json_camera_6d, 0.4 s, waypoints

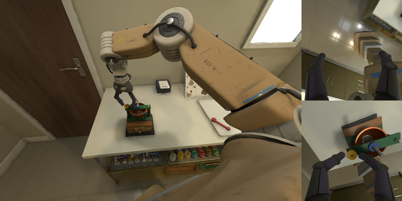R -128 21 575, 0 74 67, 96 18 -20, 32, tips 0 -24 146, 0 24 146. L -416 126 90, 0 75 67, 81 -39 44, 126, tips 0 75 146, 0 -74 147. Base. Head -36 42. Camera 592, 0 -74 -67
{"right": {"position": [-0.128, 0.021, 0.575], "rotation": [0.269, -0.643, 0.717, 0.963, 0.180, -0.200], "gripper": 0.032, "thumb": [0.000, -0.024, 0.146], "index": [0.000, 0.024, 0.146]}, "left": {"position": [-0.416, 0.126, 0.090], "rotation": [-0.584, -0.542, 0.604, 0.812, -0.388, 0.436], "gripper": 0.126, "thumb": [0.000, 0.075, 0.146], "index": [0.000, -0.074, 0.147]}, "base": [0.000, 0.000, 0.000], "head": [-0.623, 0.729]}

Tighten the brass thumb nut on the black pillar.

{"right": {"position": [-0.129, 0.022, 0.575], "rotation": [-0.631, -0.521, 0.575, 0.776, -0.417, 0.474], "gripper": 0.032, "thumb": [0.000, -0.024, 0.146], "index": [0.000, 0.024, 0.146]}, "left": {"position": [-0.416, 0.126, 0.090], "rotation": [-0.584, -0.542, 0.605, 0.812, -0.388, 0.436], "gripper": 0.126, "thumb": [0.000, 0.075, 0.146], "index": [0.000, -0.074, 0.147]}, "base": [0.000, 0.000, 0.000], "head": [-0.623, 0.729]}
